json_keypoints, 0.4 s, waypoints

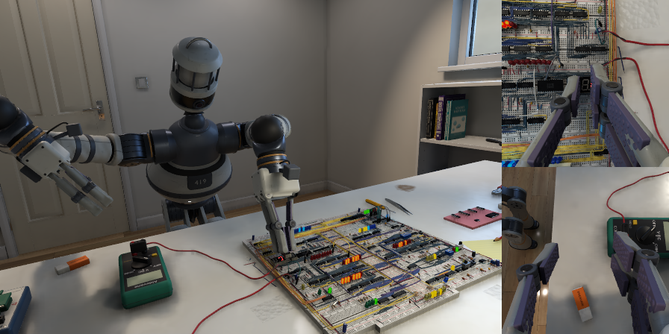R 475 -309 142, -1 60 -80, 100 1 0, 60. L 679 12 45, 43 -10 -90, -2 -99 10, 11. Camera 1175 -260 339, -89 38 -24, 40 91 -6
{"right": {"points": [475.9, -380.8, 238.4, 435.1, -309.2, 142.6, 514.8, -308.5, 142.3]}, "left": {"points": [626.8, 24.0, 152.4, 678.5, -3.6, 46.6, 679.1, 27.2, 43.4]}}

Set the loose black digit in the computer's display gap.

{"right": {"points": [474.8, -380.6, 237.2, 434.6, -308.9, 141.2, 514.3, -308.2, 141.4]}, "left": {"points": [625.8, 22.6, 150.1, 678.6, 1.7, 43.9, 679.0, 21.6, 42.1]}}
